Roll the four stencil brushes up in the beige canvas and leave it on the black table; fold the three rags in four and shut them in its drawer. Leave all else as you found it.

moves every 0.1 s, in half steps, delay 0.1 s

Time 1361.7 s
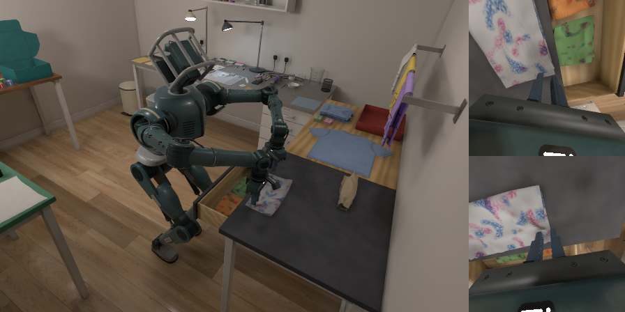C534 R535696460499600501451500413015e466623437 L561695518498600498441501581016e556630593

R508494499 L500494500500464500500
R508496499 L498494499500464500500
R512498501 L497496498499464502500e499490502
R515498503500498500504 L496498495499464502504
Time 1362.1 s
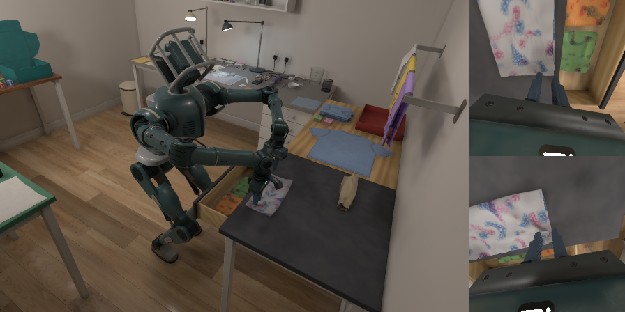C534 R538695460498600501451500413024e468623439 L560693517498600497419501558024e556629593

R515500503 L496500495497466500500
R516500502 L496502495497466500503
R518500503 L496502495497464500500
R516500504500500500505 L497500493497464500500
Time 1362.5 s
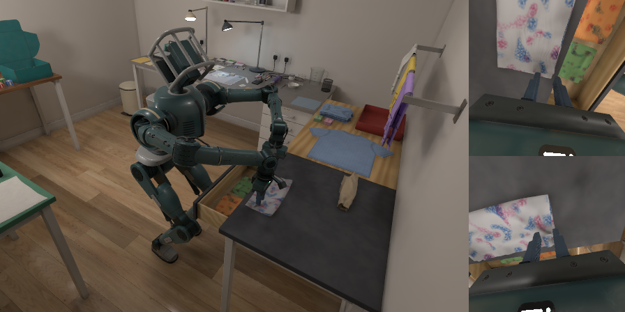C534 R542695461498600501452500412028e471624441 L560694516499600494406501534027e556628593

R516500504 L497500493497464500500
R516500504 L496500495497466500504
R515498503 L495500494497466500500
R515498503502500501504 L495500494497464500500e499492502
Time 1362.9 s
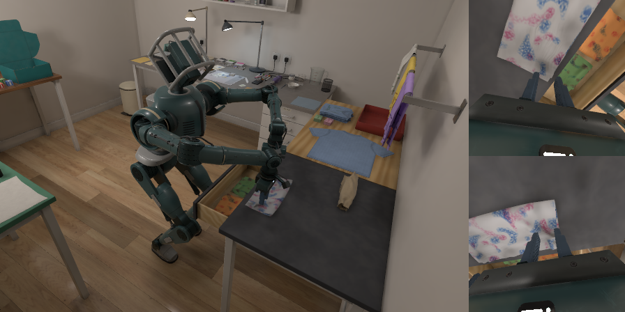C534 R545695461498600501452500412029e474625443 L559694515501600492401502512031e556628593

R516500504 L496500495497464500500e498490499
R516500504500498500500 L496500495497464500505
R516500504 L497500493497466500500
R516500502500500500504 L497500493497466500500
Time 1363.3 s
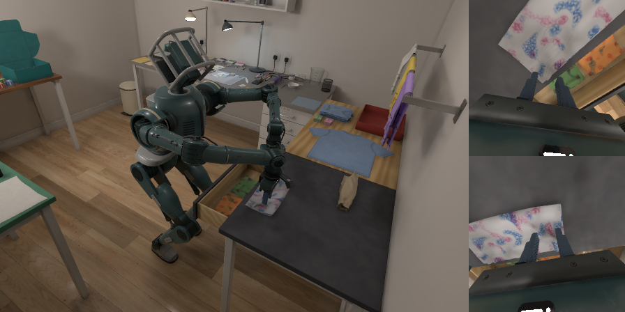C534 R549695462497600502453500412037e477626446 L558694513503600491402501481036e556627593

R516500504 L497500493497464500500
R516498504500500500503 L496500495497464500504
R515498503 L496500495497466500500
R516500504 L496500492498466499500
